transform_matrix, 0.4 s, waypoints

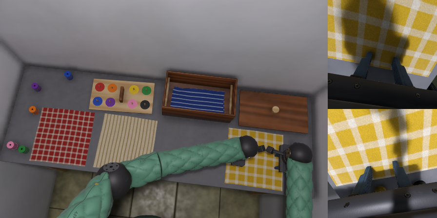R 515 -613 14, 0 0 -100, 99 -15 0, 44. L 544 -419 14, -1 0 -100, -99 15 0, 44. Camera 363 -103 1288, 30 -1 -95, -2 -100 1
right matrix: 0.152 0.988 -0.002 0.515 0.988 -0.152 0.003 -0.613 0.003 -0.002 -1.000 0.014; gripper: 0.044
left matrix: -0.149 -0.989 -0.005 0.544 -0.989 0.149 -0.004 -0.419 0.005 0.004 -1.000 0.014; gripper: 0.044

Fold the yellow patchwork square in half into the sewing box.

right matrix: 0.152 0.988 -0.002 0.514 0.988 -0.152 0.004 -0.613 0.003 -0.002 -1.000 0.010
left matrix: -0.149 -0.989 -0.005 0.544 -0.989 0.149 -0.004 -0.419 0.005 0.004 -1.000 0.010
